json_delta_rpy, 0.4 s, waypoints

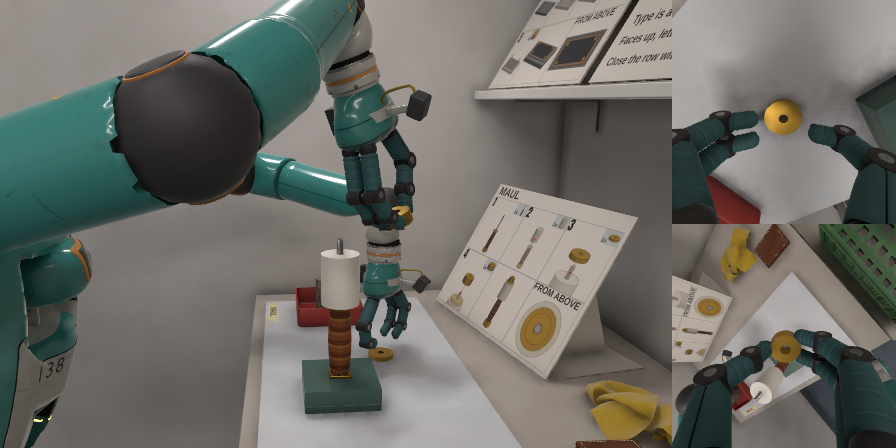R 554 -63 1124, 35 12 -93, -61 -72 -32, 21, tips 0 -20 145, 12 18 146, -12 18 146. L 593 233 839, -1 -1 -100, -63 -78 1, 46, tips 0 32 130, 12 -31 130, -12 -31 131. Base. Camera 414 -742 1247, 10 97 -20, 99 -10 0

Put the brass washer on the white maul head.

{"right": {"position": {"x": -0.3, "y": 0.0, "z": 0.5}, "grip": 0.05, "thumb": {"thumb_x": 0.0, "thumb_y": 20.6, "thumb_z": -8.8}, "index": {"index_x": 0.0, "index_y": -16.6, "index_z": -6.0}, "middle": {"middle_x": 0.0, "middle_y": -15.9, "middle_z": -6.0}}, "left": {"position": {"x": 0.0, "y": 0.2, "z": -1.9}, "rotation": {"roll": 0.0, "pitch": -0.2, "yaw": 0.1}, "grip": 0.38, "thumb": {"thumb_x": 0.0, "thumb_y": 1.1, "thumb_z": 0.0}, "index": {"index_x": 0.0, "index_y": -1.1, "index_z": -0.2}, "middle": {"middle_x": 0.0, "middle_y": -1.1, "middle_z": -0.2}}}
